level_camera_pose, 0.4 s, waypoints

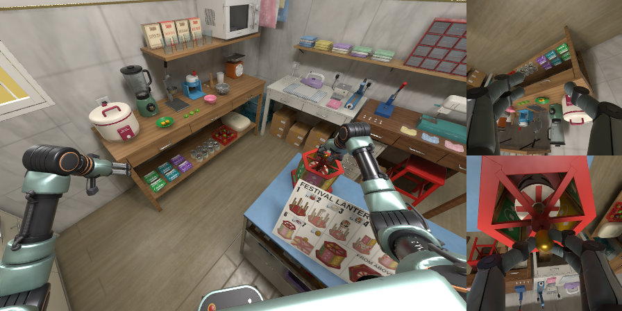R 451 571 535, 12 92 38, -82 -12 56, 15, tips 0 -18 144, 12 13 146, -12 15 146. L -440 488 369, -7 87 49, -99 0 -14, 56, tips 0 37 145, 12 -36 146, -12 -36 146. Base. Camera 804, 0 73 69, 100 0 0
R613643384512592538418488556015t500500500i500500500m500500500 L390622342493587549401500486056t500500500i500500500m500500500 B500500500

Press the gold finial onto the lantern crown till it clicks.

R613645383512592538418488556000t500520492i500483493m500481491
